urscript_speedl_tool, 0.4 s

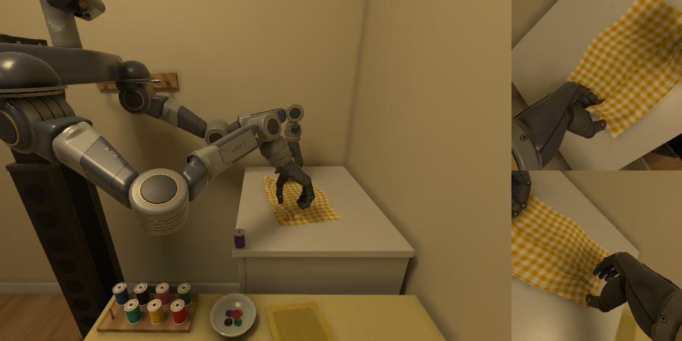R 96 357 621, -15 99 1, 98 15 10, 42, tips 15 18 124, 21 75 125, 4 75 126, -13 76 122, -28 78 110. L 94 379 864, -63 77 -5, -77 -63 12, 28, tips 15 -27 125, 21 -71 126, 4 -69 126, -13 -68 122, -29 -72 110. Camera 516, -1 39 92, 100 2 0

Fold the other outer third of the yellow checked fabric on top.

speedl(in_tool([-0.003, -0.008, 0.036, -0.34, -0.04, -0.02]), a=5) # right
rq_move(144) # right
set_thumb([0.000, 0.000, 0.000]) # right
set_index([0.000, 0.000, 0.000]) # right
set_middle([0.000, 0.000, 0.000]) # right
set_ring([0.000, 0.000, 0.000]) # right
set_little([0.000, 0.000, 0.000]) # right
speedl(in_tool([-0.010, -0.036, -0.035, 0.35, -0.01, -0.11]), a=5) # left
rq_move(151) # left
set_thumb([0.002, -0.011, 0.001]) # left
set_index([0.000, 0.007, 0.001]) # left
set_middle([-0.001, 0.007, 0.000]) # left
set_ring([-0.001, -0.012, 0.001]) # left
set_little([0.002, -0.005, -0.002]) # left
